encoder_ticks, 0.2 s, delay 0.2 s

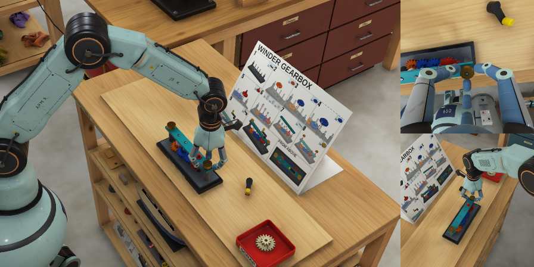R joints 32 29 94 5 51 102, 438 -272 107, 0 1 -100, -73 -69 0, 31, tips 0 -23 146, 20 12 146, -21 12 147. Torso joints 279. Base. Camera -289 -1022 1222, 49 53 -69, 75 -66 2
2407,2375,3118,2110,2632,3207,31,0,-23,146,20,12,146,-21,12,147,279,0,0,2048

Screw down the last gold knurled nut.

2406,2374,3119,2112,2631,2665,24,0,-19,146,17,10,146,-16,10,147,279,0,0,2048
